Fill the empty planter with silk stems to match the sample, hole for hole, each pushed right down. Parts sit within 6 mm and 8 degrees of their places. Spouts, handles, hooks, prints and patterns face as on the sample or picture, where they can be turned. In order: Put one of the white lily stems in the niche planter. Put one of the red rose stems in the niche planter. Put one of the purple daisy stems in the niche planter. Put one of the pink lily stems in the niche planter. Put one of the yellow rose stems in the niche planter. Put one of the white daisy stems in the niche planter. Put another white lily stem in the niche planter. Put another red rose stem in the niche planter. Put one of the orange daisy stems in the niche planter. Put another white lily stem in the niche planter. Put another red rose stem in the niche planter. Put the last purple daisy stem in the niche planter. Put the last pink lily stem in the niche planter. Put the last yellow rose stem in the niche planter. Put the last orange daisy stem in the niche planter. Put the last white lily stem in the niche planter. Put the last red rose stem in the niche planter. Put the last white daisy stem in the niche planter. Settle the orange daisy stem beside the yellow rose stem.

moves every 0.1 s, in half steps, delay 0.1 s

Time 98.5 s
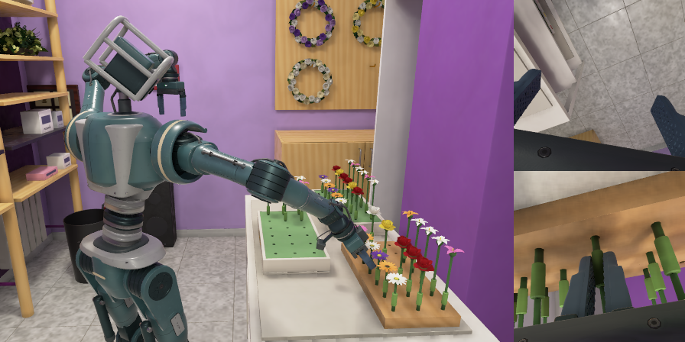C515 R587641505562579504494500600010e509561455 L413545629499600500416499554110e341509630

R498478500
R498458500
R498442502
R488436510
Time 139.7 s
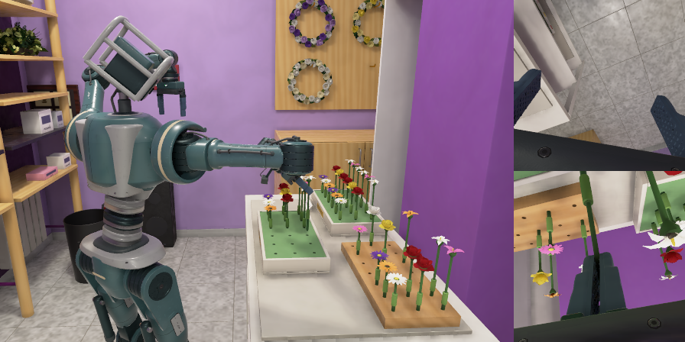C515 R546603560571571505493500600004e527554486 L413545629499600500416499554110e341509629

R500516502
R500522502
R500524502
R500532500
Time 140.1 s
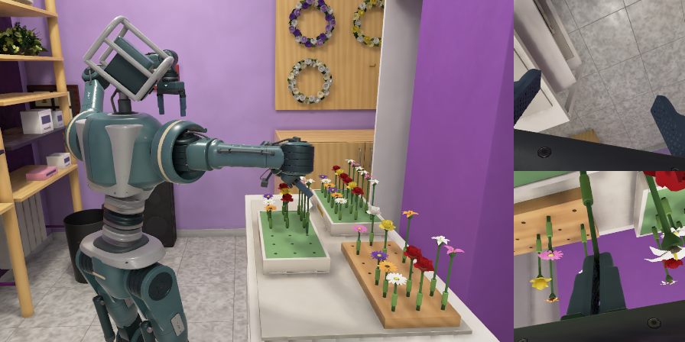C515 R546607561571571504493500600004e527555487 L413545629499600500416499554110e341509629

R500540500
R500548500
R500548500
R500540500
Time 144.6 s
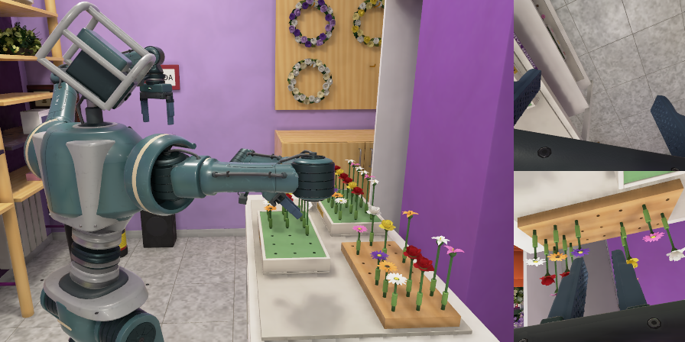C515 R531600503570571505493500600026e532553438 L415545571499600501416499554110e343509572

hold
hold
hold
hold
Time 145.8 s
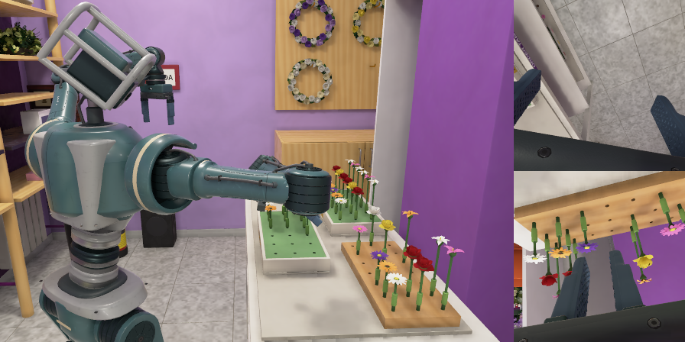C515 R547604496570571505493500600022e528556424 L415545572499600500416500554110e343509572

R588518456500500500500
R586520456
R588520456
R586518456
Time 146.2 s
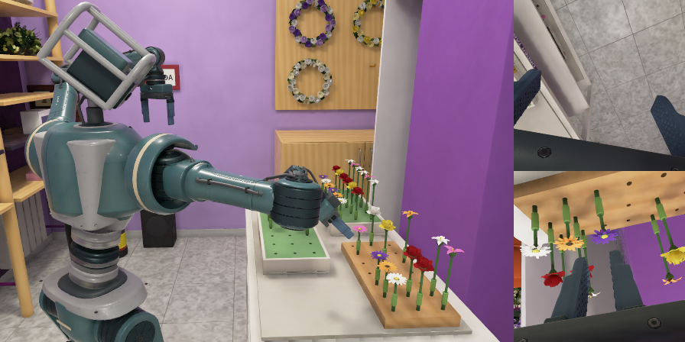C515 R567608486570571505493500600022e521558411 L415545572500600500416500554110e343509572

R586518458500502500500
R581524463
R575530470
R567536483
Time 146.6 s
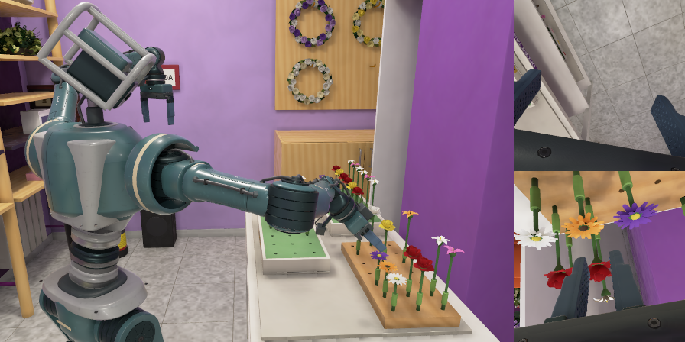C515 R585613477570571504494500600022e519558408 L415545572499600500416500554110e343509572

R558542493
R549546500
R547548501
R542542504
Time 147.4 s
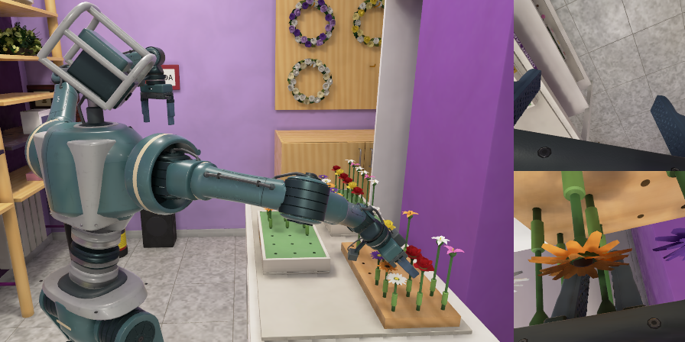C515 R605630476570571504494500600022e526559419 L415545572499600500416499554110e343509572

hold
hold
R500500500
R500500500500500500478
hold
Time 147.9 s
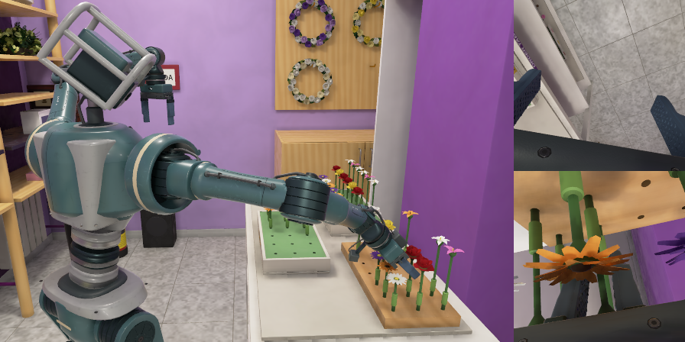C515 R606630476570571504494500600022e526559420 L415545572499600500416499554110e343509572

hold
hold
hold
hold
hold
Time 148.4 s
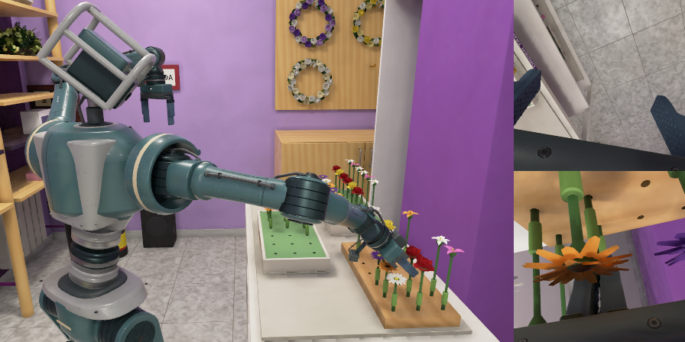C515 R606630476570571504494500600004e526559420 L415545572499600500416499554110e343509572

R500490500
R500478500
R500458500
R499440504
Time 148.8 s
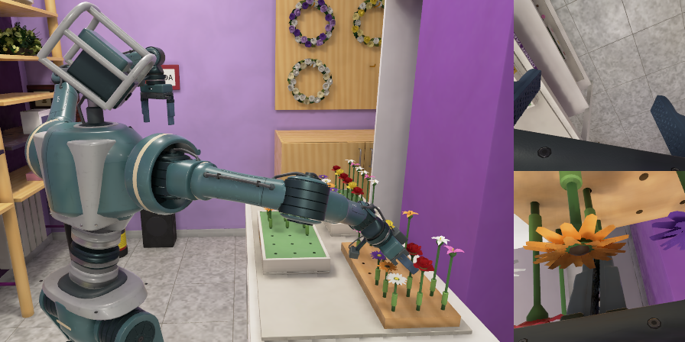C515 R606627476570571504494500600004e526559419 L415545572499600500416499554110e343509572

R494432519
R490438539
R481452564
R472470580
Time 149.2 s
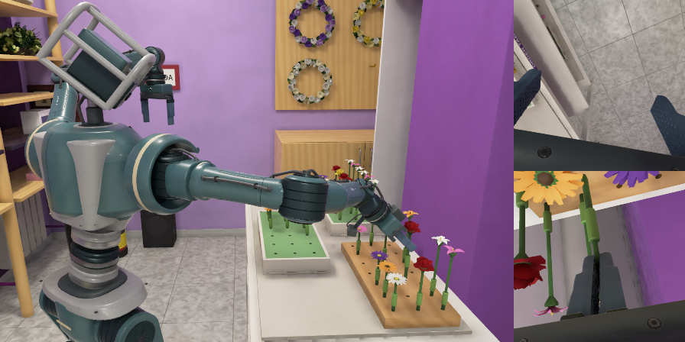C515 R604613482570571504494500600004e525558418 L415545572499600500416499554110e343509572

R458478590
R444482589
R433486582
R424486577e515492548
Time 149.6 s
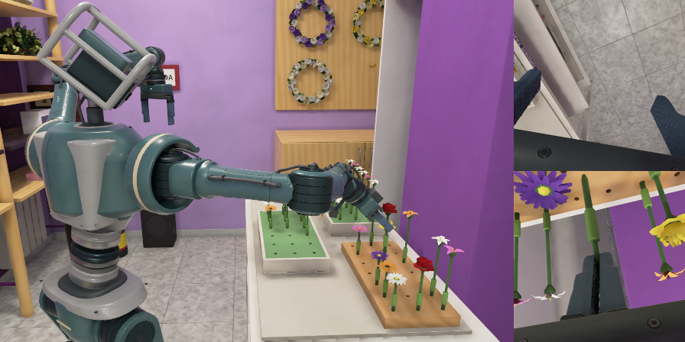C515 R593608501570571504494500600004e529558428 L415545572499600500416499554110e343509572

R420486574e514492554
R420486574e513494560
R418486575e507494567
R420484576e506490571
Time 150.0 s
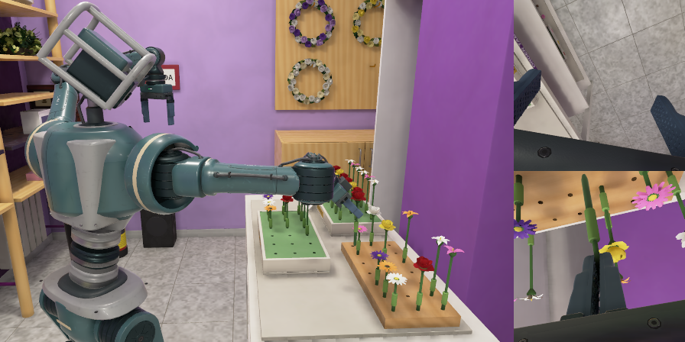C515 R576605518570571504494500600004e532556440 L415545572499600500416499554110e343509572

R420486576
R418484575
R418486573500500500500
R422486574e486492589
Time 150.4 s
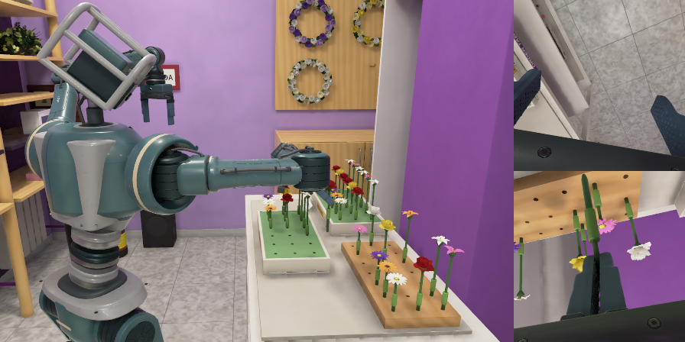C515 R557602535570571504494501600004e533555457 L415545572499600500416499554110e343509572

R422492574
R425498571
R428518565
R438540555
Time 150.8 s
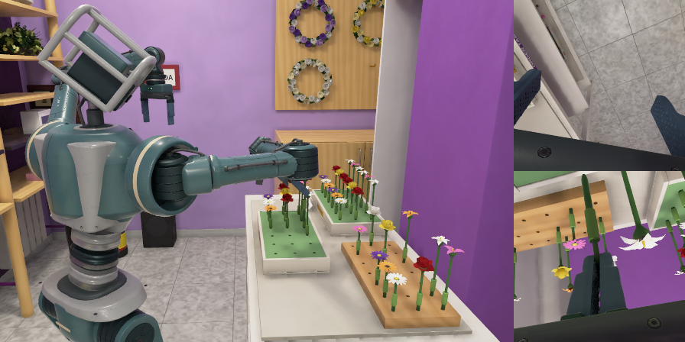C515 R540601551570571504494501600004e529555477 L415545572499600500416499554110e343510572

R455552542e475522552
R470554529e480520537
R483542515
R493526505
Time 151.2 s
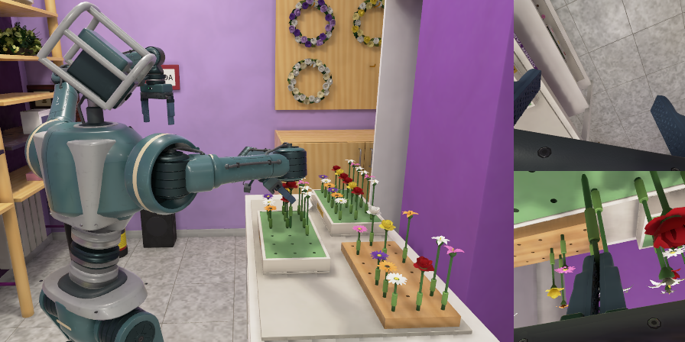C515 R531612559570571503494501600004e523559490 L415545572499600500416499554110e343509572

hold
R500502500
hold
hold
R502508500
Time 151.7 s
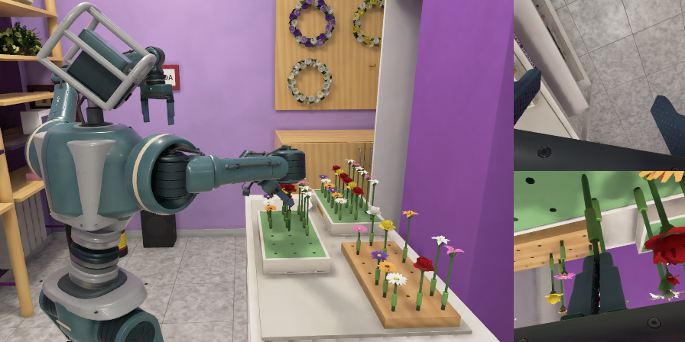C515 R531614560570571504494501600004e523561491 L415545572499600500416499554110e343509572

R504516501
R504522501500500498500
R502524500
R500532500
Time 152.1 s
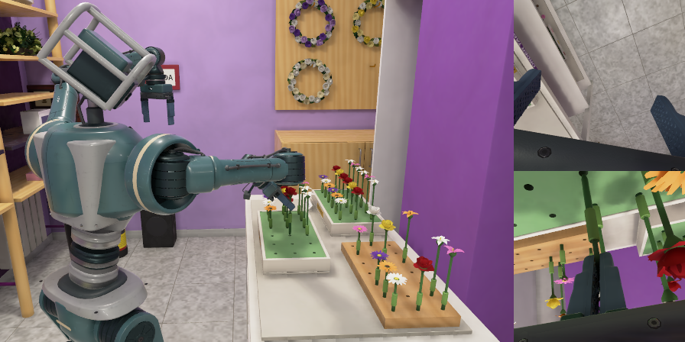C515 R531618560571571504494501600004e522563491 L415545572499600500416499554110e343509572

R500542498
R500548498
R500548500
R500540500e495512503
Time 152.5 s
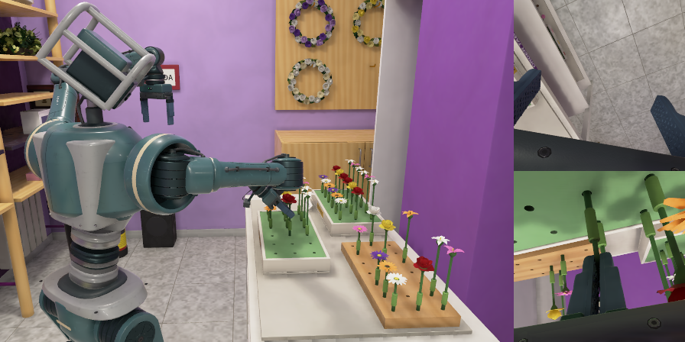C515 R531625560571570504494500600004e522567491 L415545572500600500416499554110e343509572

R500530500
R500520500
R500516498
hold
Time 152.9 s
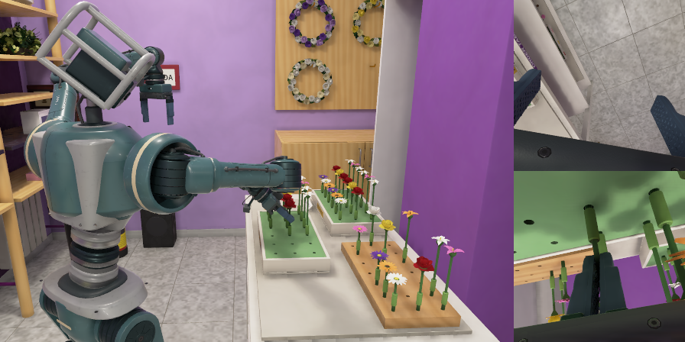C515 R531629560571570504494500600004e521568492 L415545572500600500416500554110e343509572

hold
R502508498499498504522
R502502498
hold
R500496500
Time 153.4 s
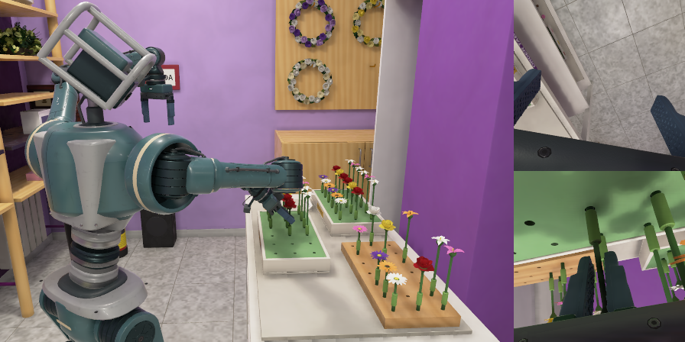C515 R531629560570571504493501600017e521568492 L415545572499600500416499554110e343509572

hold
R498496502
R492492500
R484484499
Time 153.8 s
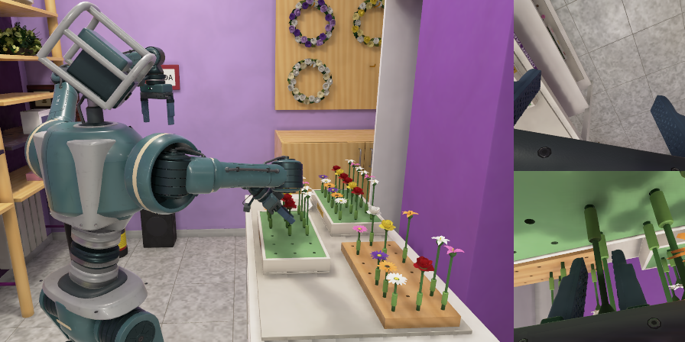C515 R531628560570571504493501600026e521568492 L415545572499600500416499554110e343509572

R470470498
R456454497
R450444494e495474513
R454442487e498472508
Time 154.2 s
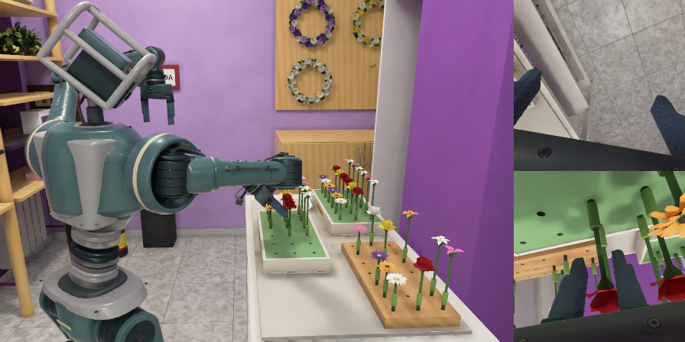C515 R523620559570571505493500600026e521566493 L415545572499600500416499554110e343509572

R475446473e507466493
R504454458e520456471
R536470440500502502500e534466441
R557488428499502504500e539482418
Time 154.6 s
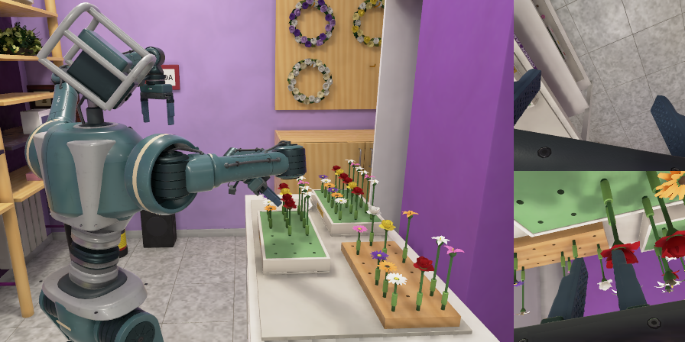C515 R520609552570571505493500600026e523558491 L415545572499600500416500554110e343509572

R567506421499500504500e537496405
R569514420499500504500e530500400
R569520418499502506500e525502393
R569520420499502506500e517504393
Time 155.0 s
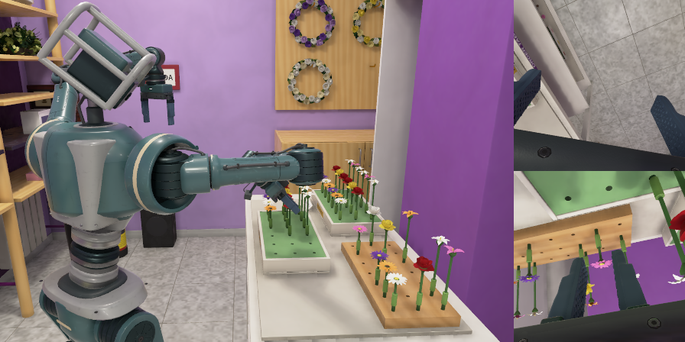C515 R535610534568573504493500600026e531556470 L415545572499600500416500554110e343509572

R569522420499500506500
R569522418499500506500
R569522418499500506500
R569522418499500506500
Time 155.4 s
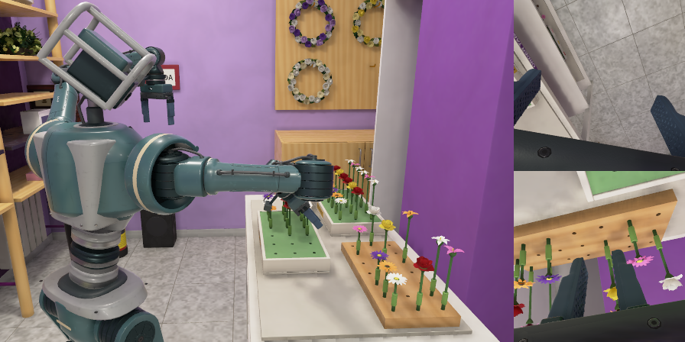C515 R550615516564576504494501600026e533557446 L415545572499600500416500554110e343509572

R569522418
R567520421499500504500
R565524427
R563530437
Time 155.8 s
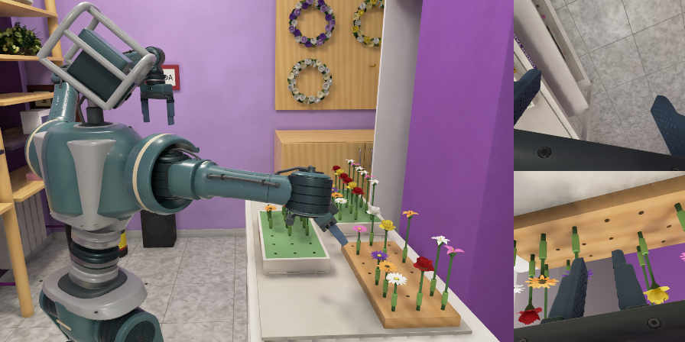C515 R565620498562579503494501600026e529558426 L415545572499600500416500554110e343509572

R560538457
R554546472500500502500
R549552489
R545556499
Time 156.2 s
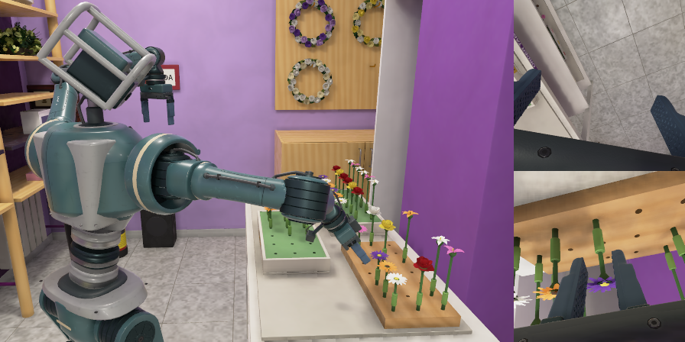C515 R578629490561579503494501600026e526559420 L415545572499600500416499554110e343509572

R538552503
R534542503
R524530503
R514520501
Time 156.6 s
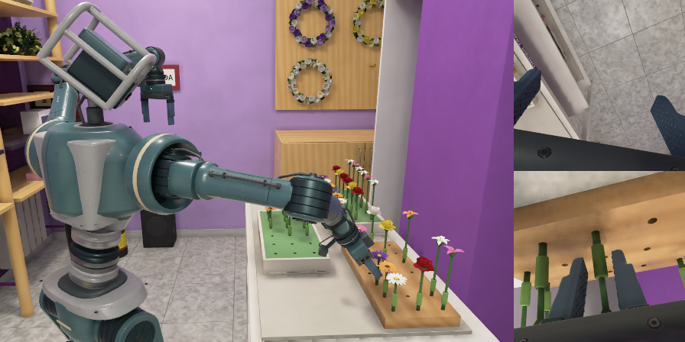C515 R587640490561579503494501600026e528561426 L415545572499600500416499554110e343509572

hold
hold
R500500500
hold
R500500500500500500474
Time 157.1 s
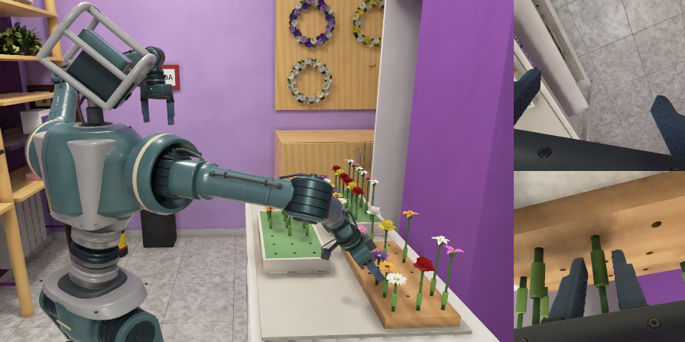C515 R588641490561579503494501600026e529562428 L415545572499600500416499554110e343509572

hold
hold
hold
R500498500
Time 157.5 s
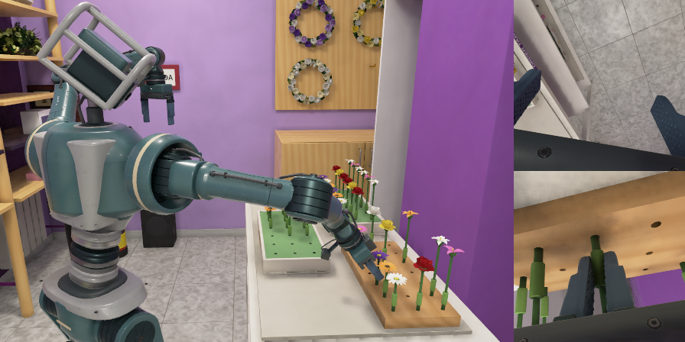C515 R588641490561579503494501600011e529562428 L415545572499600500416499554110e343509572

R500490500
R500480500
R500460502
R497442504
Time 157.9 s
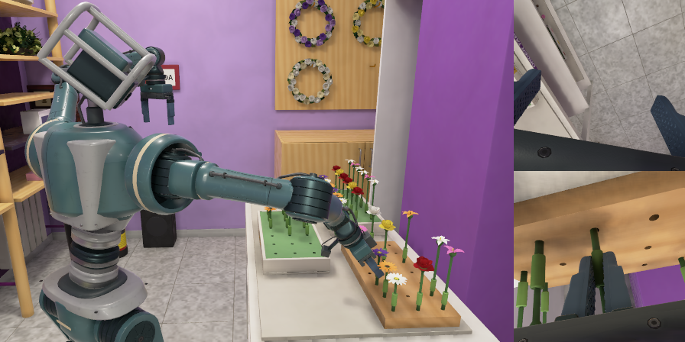C515 R588638490561579503494501600010e529562427 L415545572499600500416499554110e343509572

R488438508
R474442519
R453458533
R436474546e510492520
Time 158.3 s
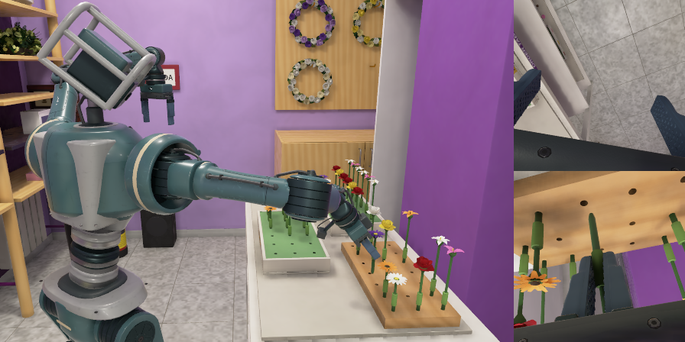C515 R584625493561579503494501600010e528559424 L415545572499600500416499554110e343509572

R424488556e513492535
R419496559
R415498561
R412498562
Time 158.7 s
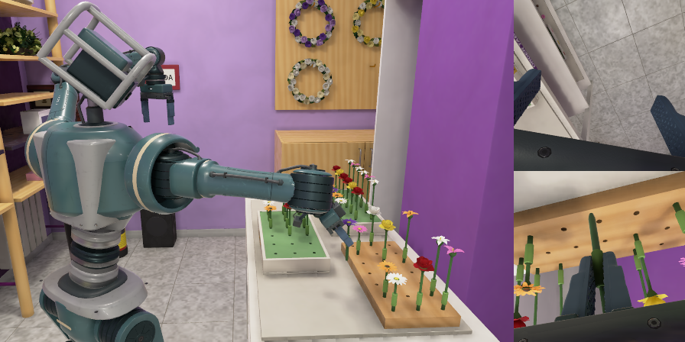C515 R566623506561579503494501600010e530558431 L415545572499600500416499554110e343509572

R412498562
R414498563e511498578
R416498563
R418496563502500498500
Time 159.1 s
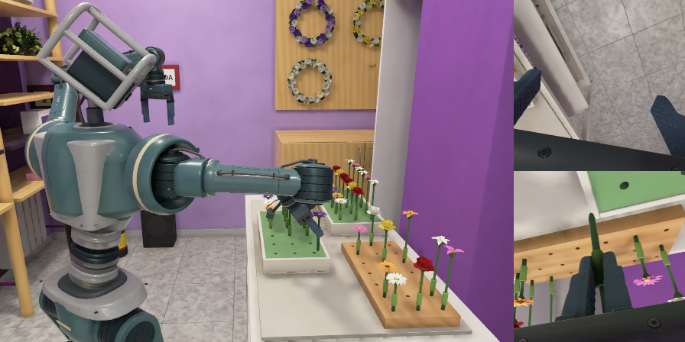C515 R547622519561579503494501600010e533559446 L415545572499600500416499554110e343509572

R421498568
R428498575
R435496583e480504602
R438498586e472500602
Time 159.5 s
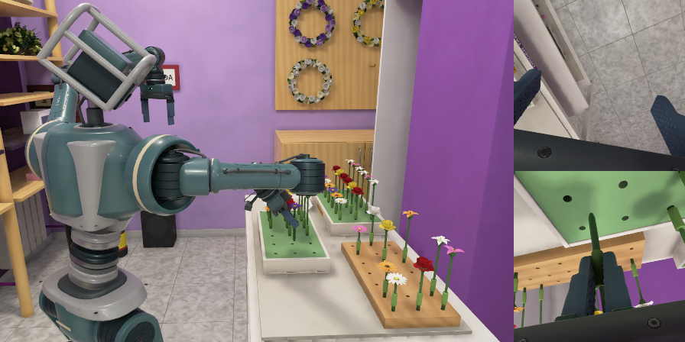C515 R530621535561579504494500600010e532561466 L415545572499600500416499554110e343509572

R442500584e464506597
R448504579e463510582
R459510565e464508568
R470514547
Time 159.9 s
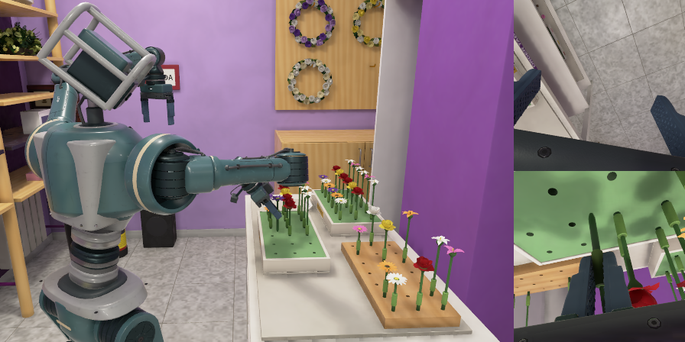C515 R518622553561579503494501600010e524562488 L415545572499600500416499554110e343509572

R482514527
R492512511
hold
R502502500
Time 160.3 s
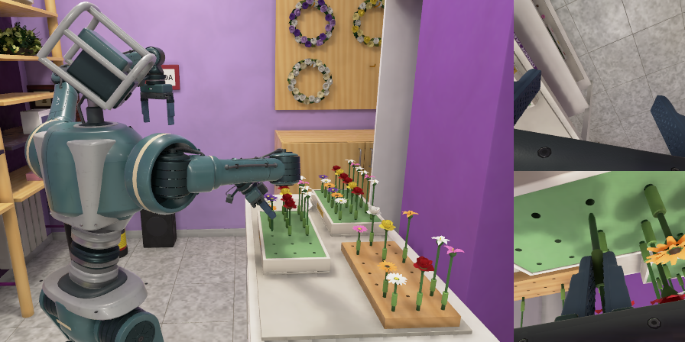C515 R515625558561579504494500600010e520564495 L415545572499600500416499554110e343509572

hold
hold
R500508500
R500518500
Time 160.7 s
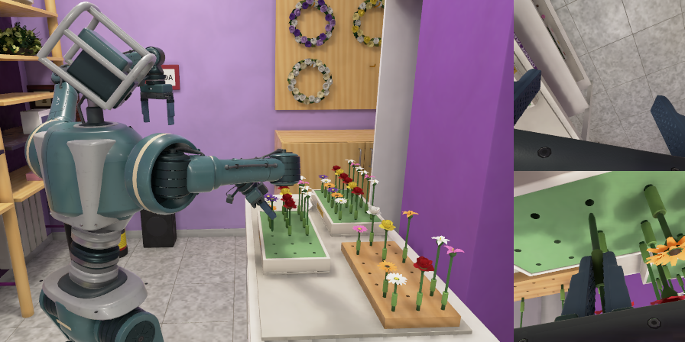C515 R515625559561579504494500600010e520564495 L415545572499600500416499554110e343509572

R500522500
R500524500
R500534500
R500542500
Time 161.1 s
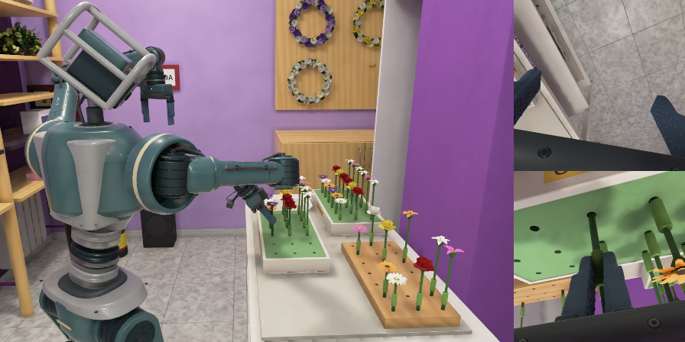C515 R515630559561579504494500600010e519567495 L415545572499600500416499554110e343509572

R498546500
R500548500
R500542500
R500530498
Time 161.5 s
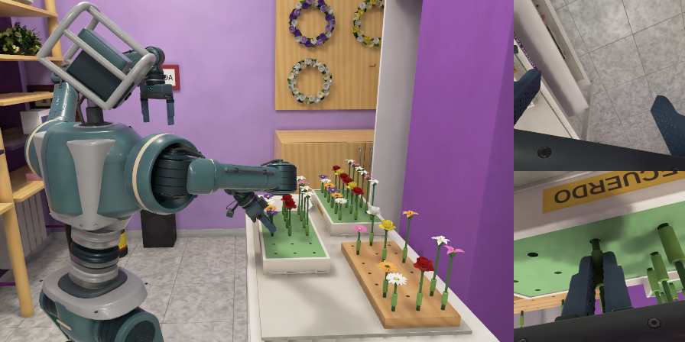C515 R515639559562579503494500600010e518571496 L415545572499600500416499554110e343509572

R498518498
hold
hold
R500508500497500504512e499494504
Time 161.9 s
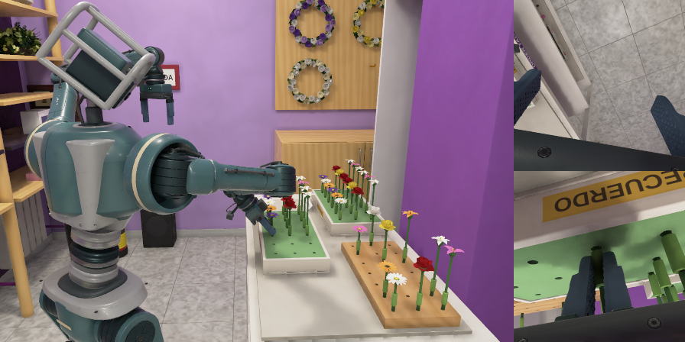C515 R515640559562578504494500600010e517573496 L415545572500600500416499554110e343509572

R500502500
R502494500
hold
R498496500
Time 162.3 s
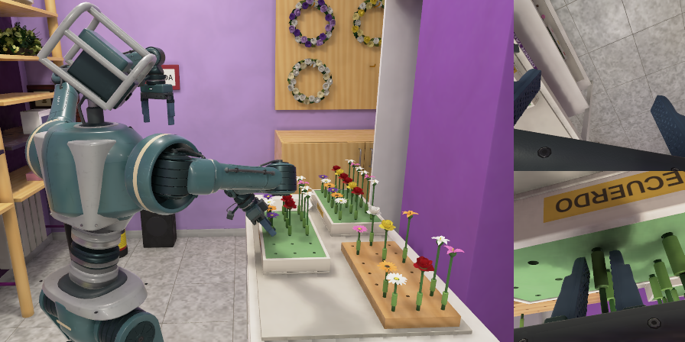C515 R515640558561579503494501600022e517572496 L415545572499600500416499554110e343509572

R498496502
R494490501
R486482499
R472466498
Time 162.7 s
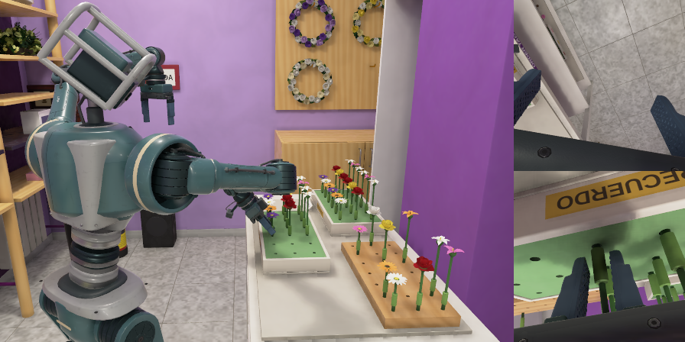C515 R514638558561579503494501600022e517571496 L415545572499600500416499554110e343509572

R462450497
R456436495
R461428490e500462508
R482428478500500500500e509452496
